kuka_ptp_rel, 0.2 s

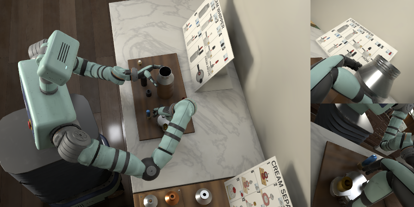R joints 64 46 -32 87 147 -129 -32, 503 -169 45, 0 0 -100, -62 79 0, 81, tips 13 -10 103, 18 89 104, 3 90 105. L joints 38 18 -35 120 -6 -65 148, 563 -6 135, 58 -81 -9, -81 -58 0, 81, tips 13 10 103, 18 -89 104, 3 -90 105. Torso joints 143. Base. Camera 235 -810 1469, 16 45 -88, 92 -38 -3

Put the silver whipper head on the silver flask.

R: PTP_REL {A1 -0.81, A2 -0.50, A3 0.15, A4 -0.28, A5 -1.12, A6 0.28, A7 -0.86}
L: PTP_REL {A1 1.20, A2 -1.54, A3 -0.25, A4 -2.25, A5 -0.84, A6 0.45, A7 -0.01}
